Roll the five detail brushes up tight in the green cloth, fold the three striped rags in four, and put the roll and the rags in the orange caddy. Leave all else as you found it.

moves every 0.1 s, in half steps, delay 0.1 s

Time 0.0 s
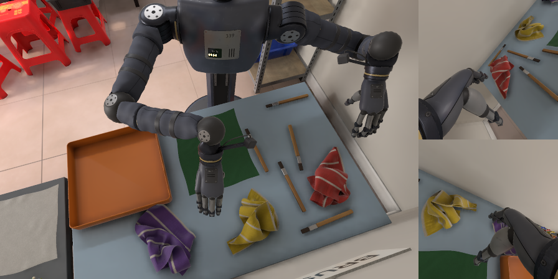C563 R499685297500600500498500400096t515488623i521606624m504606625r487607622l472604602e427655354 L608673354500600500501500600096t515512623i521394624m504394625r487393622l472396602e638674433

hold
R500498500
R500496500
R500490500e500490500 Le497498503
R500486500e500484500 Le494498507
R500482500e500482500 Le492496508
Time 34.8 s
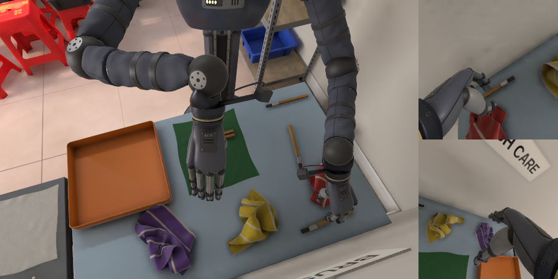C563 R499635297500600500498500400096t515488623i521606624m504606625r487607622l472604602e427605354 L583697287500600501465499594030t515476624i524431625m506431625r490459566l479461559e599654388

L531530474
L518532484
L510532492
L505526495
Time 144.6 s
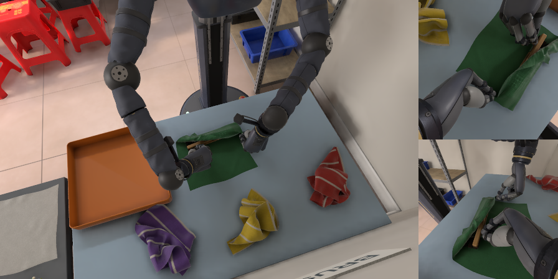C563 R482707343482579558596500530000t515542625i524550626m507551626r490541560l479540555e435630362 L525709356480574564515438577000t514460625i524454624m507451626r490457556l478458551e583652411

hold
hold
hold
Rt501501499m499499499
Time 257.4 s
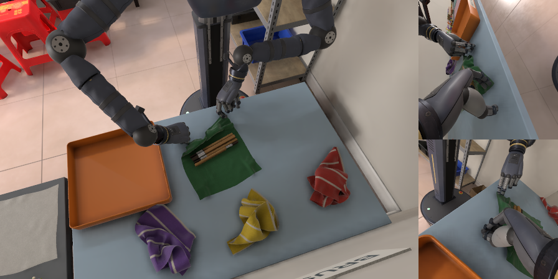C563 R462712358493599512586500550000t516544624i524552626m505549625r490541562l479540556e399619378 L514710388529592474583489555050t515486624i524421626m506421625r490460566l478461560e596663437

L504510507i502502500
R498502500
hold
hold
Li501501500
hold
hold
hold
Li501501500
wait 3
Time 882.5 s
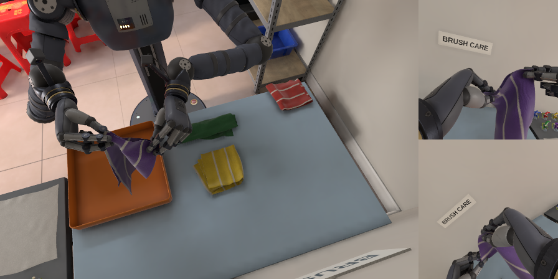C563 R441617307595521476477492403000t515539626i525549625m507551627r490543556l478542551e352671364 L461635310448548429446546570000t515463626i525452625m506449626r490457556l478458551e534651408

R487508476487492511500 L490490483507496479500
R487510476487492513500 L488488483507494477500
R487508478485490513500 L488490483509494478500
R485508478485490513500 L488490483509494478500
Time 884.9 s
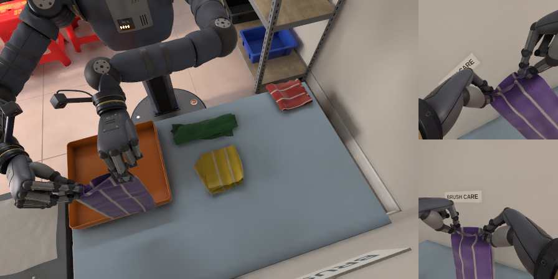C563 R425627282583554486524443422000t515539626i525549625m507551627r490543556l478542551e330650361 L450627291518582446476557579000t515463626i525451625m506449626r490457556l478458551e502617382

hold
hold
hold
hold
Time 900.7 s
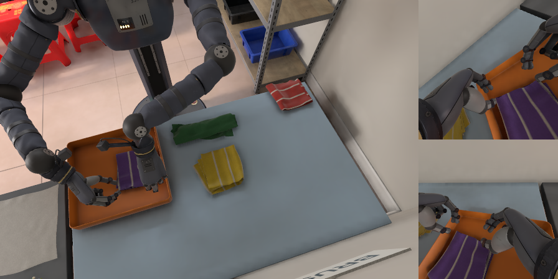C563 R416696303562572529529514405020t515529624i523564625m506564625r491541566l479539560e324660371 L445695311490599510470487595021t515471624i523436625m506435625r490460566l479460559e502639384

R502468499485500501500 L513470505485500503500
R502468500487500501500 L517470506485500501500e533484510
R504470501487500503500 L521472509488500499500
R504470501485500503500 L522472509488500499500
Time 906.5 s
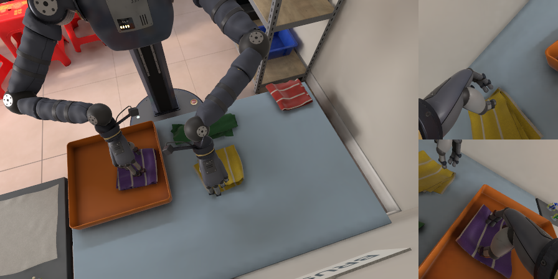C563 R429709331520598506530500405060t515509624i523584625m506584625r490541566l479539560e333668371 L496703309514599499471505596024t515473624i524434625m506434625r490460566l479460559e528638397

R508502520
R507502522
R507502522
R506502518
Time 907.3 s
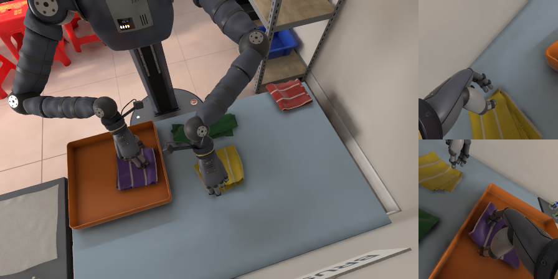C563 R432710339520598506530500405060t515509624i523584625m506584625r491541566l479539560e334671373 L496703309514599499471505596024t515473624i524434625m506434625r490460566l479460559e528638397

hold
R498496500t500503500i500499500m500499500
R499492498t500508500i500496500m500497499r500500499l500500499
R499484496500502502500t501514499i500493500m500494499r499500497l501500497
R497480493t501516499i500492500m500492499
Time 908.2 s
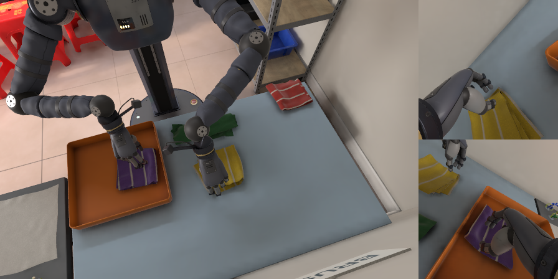C563 R430706337520598506529500404045t515518624i523578625m506579625r490540565l479539559e334669371 L496703309514599499471505596024t515473624i524434625m506434625r490460566l479460559e528638397

hold
R500502500
R500504500
hold
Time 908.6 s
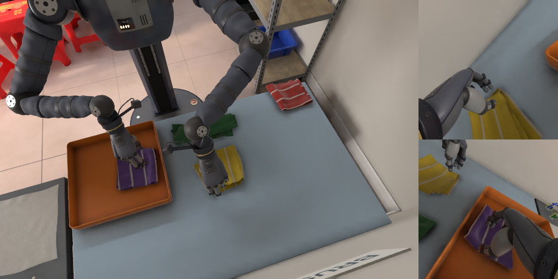C563 R430706337520598506529500404050t515515624i523579625m506579625r490540566l479539559e334669371 L496703309514599499471505596024t515473624i524434625m506434625r490460566l479460559e528638397

R501504502
hold
R502504500
hold
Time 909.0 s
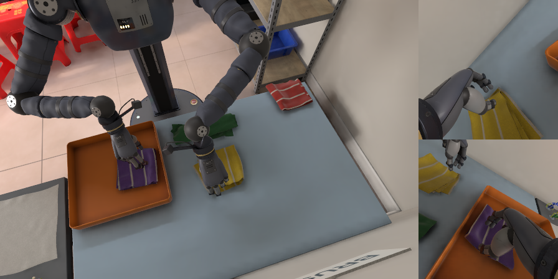C563 R431707337520598506529500404050t515515624i523579625m506579625r490540566l479539559e334670372 L496703309514599499471505596024t515473624i524434625m506434625r490460566l479460559e528638397

R500504500
hold
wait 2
R499498498
R497496495
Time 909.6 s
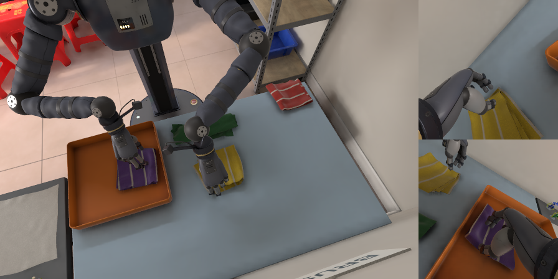C563 R431707337520598506529500404050t515515624i523579625m506579625r490540566l479539559e334670372 L496703309514599499471505596024t515473624i524434625m506434625r490460566l479460559e528638397

R494496488
R491496486
R491502486
R493508486
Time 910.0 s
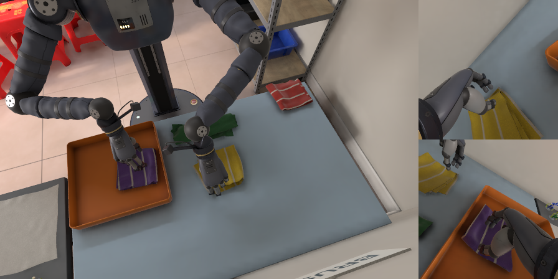C563 R430707335520598506529500404050t515515624i523579625m506579625r490540566l479539559e333669371 L496703309514599499471505596024t515473624i524434625m506434625r490460566l479460559e528638397

R494514490
R497514495
R499510498
hold
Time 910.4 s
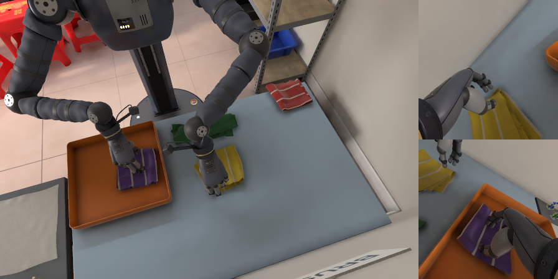C563 R428709332520598506529500404050t515515624i523579625m506579625r490540566l479539559e333669372 L496703309514599499471505596024t515473624i524434625m506434625r490460566l479460559e528638397

hold
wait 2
R500502500
hold
hold
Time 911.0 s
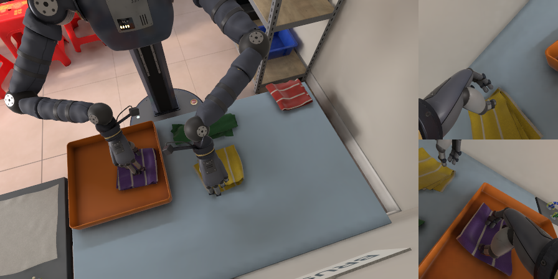C563 R428710332520598506529500404050t515515624i523579625m506579625r490540566l479539559e333669372 L496703309514599499471505596024t515473624i524434625m506434625r490460566l479460559e528638397

R501500502
R501502502
hold
R500502500
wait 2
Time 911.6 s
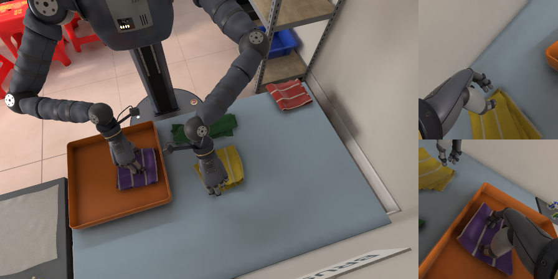C563 R428710332520598506529500404050t515515624i523579625m506579625r490540566l479539559e333670372 L496703309514599499471505596024t515473624i524434625m506434625r490460566l479460559e528638397

hold
Rm500501500
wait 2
R500502500500500498500
R500502500501498494500m500500501
R498502500500498490500
R498504500499500487500
R499504504499500487500
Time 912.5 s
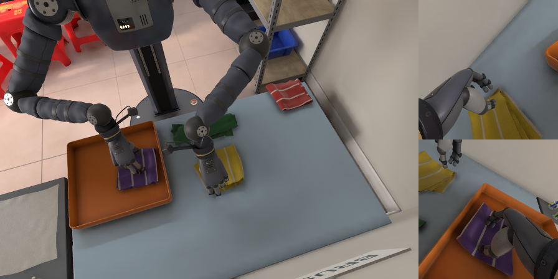C563 R428710332524597506530498405049t515514624i523579625m506579625r490540566l479539559e331669374 L496703309514599499471505596024t515473624i524434625m506434625r490460566l479460559e528638397

R501504506499500487500
R502504511500500492500m500501500
R503504513501500496500
R504504517
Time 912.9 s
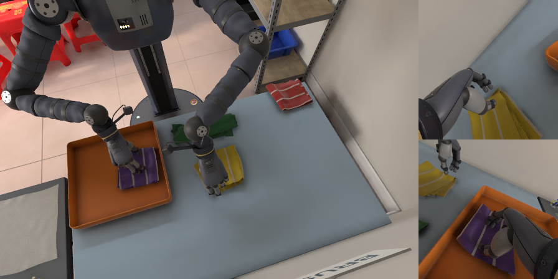C563 R429710333531595505530495405050t515515624i523579625m506580626r490540566l479539559e328670377 L496703309514599499471505596024t515473624i524434625m506434625r490460566l479460559e528638397

R506504520500500498500t500499501
R508504520
R508504518t500498501
R506504518
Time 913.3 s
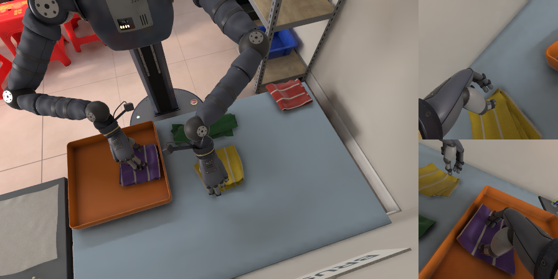C563 R430710337533594505530494405049t515516624i523579625m506580625r490540566l479539559e328671378 L496703309514599499471505596024t515473624i524434625m506434625r490460566l479460559e528638397

R505504515
R504504511t499497500
R503504507
R501504504m500499501
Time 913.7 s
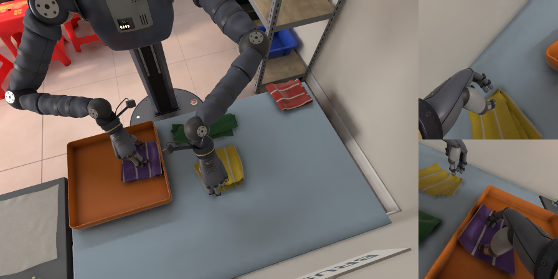C563 R431710340533594505530495405049t516515625i523579625m506580625r490540566l479539559e328672378 L496703309514599499471505596024t515473624i524434625m506434625r490460566l479460559e528638397

Rm500499500
hold
Rt499497500
hold
R500500502t499497499
R500496502
R500488500 L500502500
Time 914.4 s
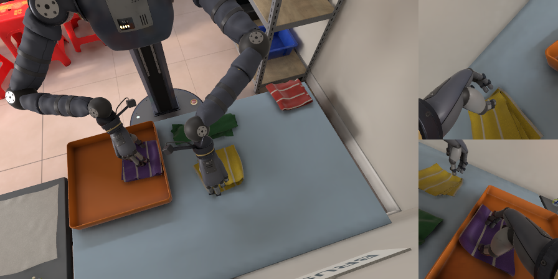C563 R431710340533594505530495405050t515514625i523579625m506579625r490540566l479539559e328672378 L496703309514599499471505596024t515473624i524434625m506434625r490460566l479460559e528638397

R500478498t499500500 L500504500
R499468496500500498500t500502500 L500504500
R497464493501500496500 L500506500
R496462489500500492500 L500506500
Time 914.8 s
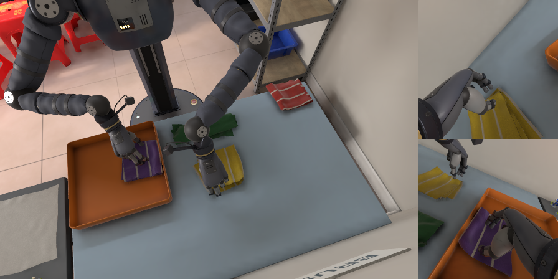C563 R431706340533594505530495405052t514513624i523579625m506579625r490540566l479539559e328671377 L496703309514599499471505596024t515473624i524434625m506434625r490460566l479460559e528638397

R496462483499498487500 L500506500
R493464476500498482500 L500506500
R490464471501498480500e471470501 L500508500
R489464469501498478500 L500508500
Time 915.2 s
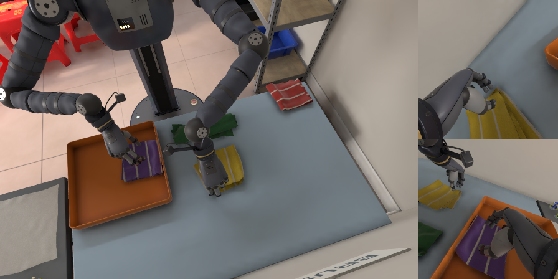C563 R430697336542591505530492405050t514514624i523579625m506579625r490540566l479539559e324667377 L496705309514599499471505596024t515473624i524434625m506434625r490460566l479460559e528639397

R489464467502498476500 L500506500
R491466469502498476500 L500506500
R491464467502498476500 L500508500
R489464467501498478500 L500508500
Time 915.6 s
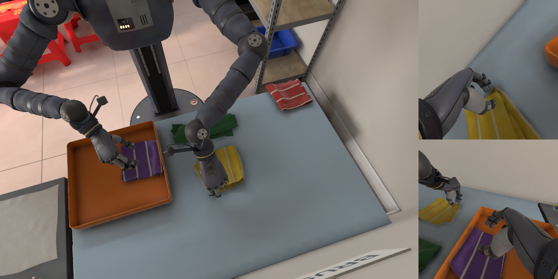C563 R429689329557582507530488405050t514514624i523579625m506579625r490540566l479539559e318662378 L496707309514599499471505596024t515473624i524434625m506434625r490460566l479460559e527640397

R489464467501498478500 L500508500
R491466469500498475500 L500508500
R491464469500498475500 L500508500
R491468469501498478500 L500506500
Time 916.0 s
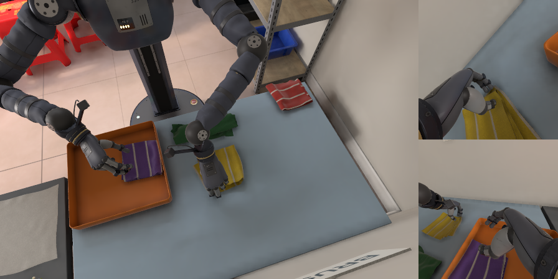C563 R427681322570571508529483406050t514514624i523579625m506579625r490540566l479539559e315657379 L496708309514599499471505596024t515473624i524434625m506434625r490460566l479460559e527641397

R492470472501500480500 L500506502
R495478478502500484500
R495482485500498490500 L500502500
R496490491499500494500 L500502500
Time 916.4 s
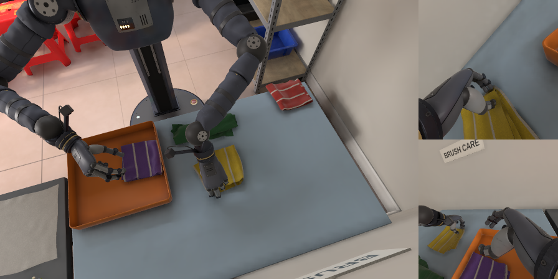C563 R426674316580560509527479406050t514514624i523579625m506579625r490540566l479539559e313654378 L496710309514599499471505596024t515473624i524434625m506434625r490460566l479460559e527642397

R499494496 L500502500
R500498498500500498500
hold
hold
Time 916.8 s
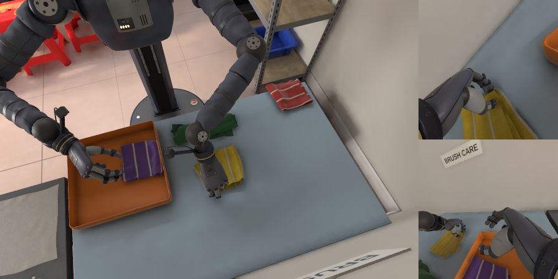C563 R425673315582557510526478406050t514514624i523579625m506579625r490540566l479539559e313653378 L496710309514599499471505596024t515473624i524434625m506434625r490460566l479460559e527642397

hold
Lt500494500i500504500m500505500
hold
Li500505500m500505500
Lt500495500i500505500m500505500
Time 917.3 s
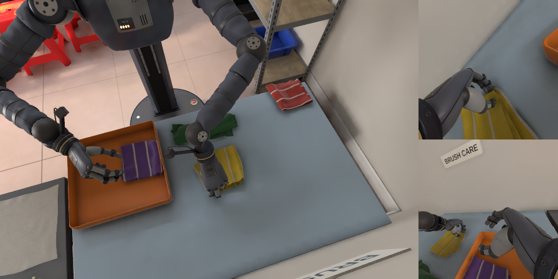C563 R425673315582557510526478406050t514514624i523579625m506579625r490540566l479539559e313653378 L496710309514599499471505596018t515469624i524436625m506437625r490460566l479460559e527642397

Lt500496500i500505500m500505500
Lt500496500i499505500m500505500
Lt500495500i499505500m500506500
Lt500495500i500505500m500506500
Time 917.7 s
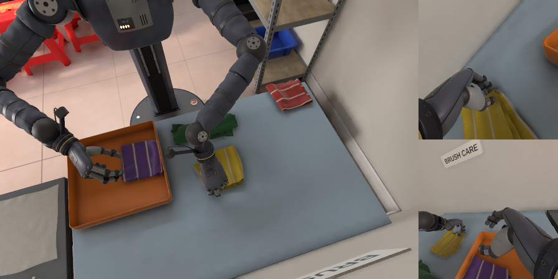C563 R425673315582557510526478406050t514514624i523579625m506579625r490540566l479539559e313653378 L496710309514599499471505596007t515464625i524442625m506443626r490460566l479460559e527642397

Lt500495500i500505500m500506500
Lt500495500i500506500m500506500
Lt500493499i500506499m500506499
Lt500492499i500507498
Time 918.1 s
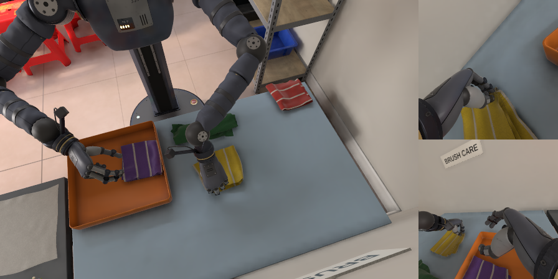C563 R425673315582557510526478406050t514514624i523579625m506579625r490540566l479539559e313653378 L496710309514599499471505596000t515462625i524447626m507448627r490460566l479460559e527642397

Lt500493498i499504499
Lt501487496i498506498m499508496r500500498l500500499
Lt501481493i496508497m498511494r500500497l500500497
Lt502480492i497509496
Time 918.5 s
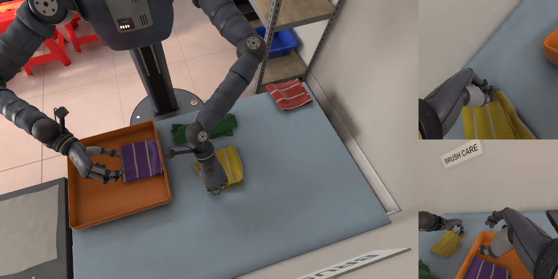C563 R425673315582557510526478406050t514514624i523579625m506579625r490540566l479539559e313653378 L496710309514599499471505596000t515462626i525450626m507449627r490460566l479460559e527642397

Li497509497r500500497
Lr500500497l501499498
Ll501499498
Lr500500497l500499498
Ll500500498
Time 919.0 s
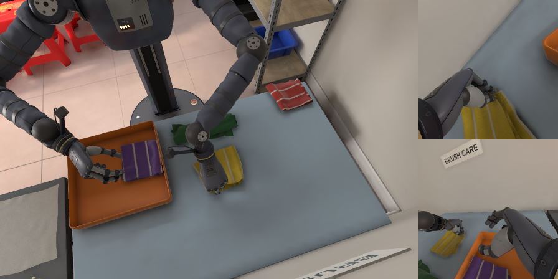C563 R425673315582557510526478406050t514514624i523579625m506579625r490540566l479539559e313653378 L496710309514599499471505596000t514461625i524450626m505450626r490460561l479460555e527642397

Lr500499497l500500498
Ll500499498
Lr500499498
Lr500499498l500499499
L500498500
L500496500r499499499l500500499
L501490502r499499499
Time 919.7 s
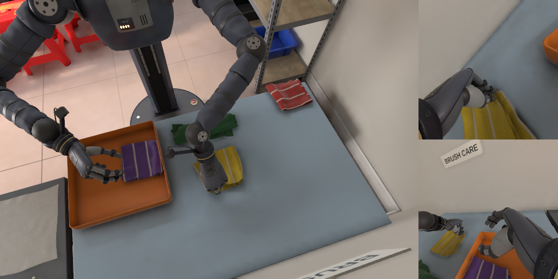C563 R425673315582557510526478406050t514514624i523579625m506579625r490540566l479539559e313653378 L496710309514599499471505596000t514461625i524450626m505450626r490459557l478458552e527642397

L501484502
L501478504r500499499
L503476505498502501500
L506474508497500503500
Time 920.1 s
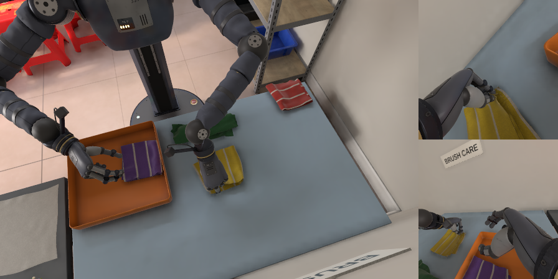C563 R425673315582557510526478406050t514514624i523579625m506579625r490540566l479539559e313653378 L496707309514599499471505596000t514461625i524450626m505450626r490458556l478458551e528640398

L508474508496500507500
L508472508494500509500
L508472510493500511500e525488518
L506474510493500511500e526484520
